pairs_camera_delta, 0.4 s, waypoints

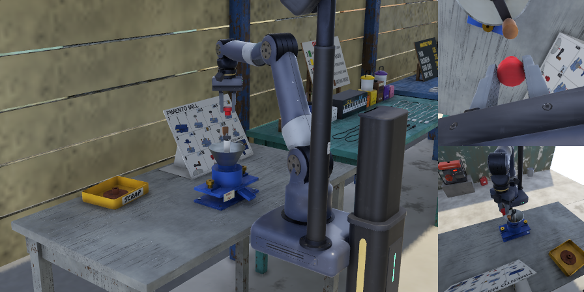R 32 -138 2167, 1 95 30, -100 -1 6, 32. Base. Camera 817, -1 -96 -29

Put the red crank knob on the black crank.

position x=-3 y=+22 z=-81 rotation rx=-0.9 ry=-19.8 rz=-6.2 grip=-30 | base forward=+0 left=+0 turn_left=+0.0
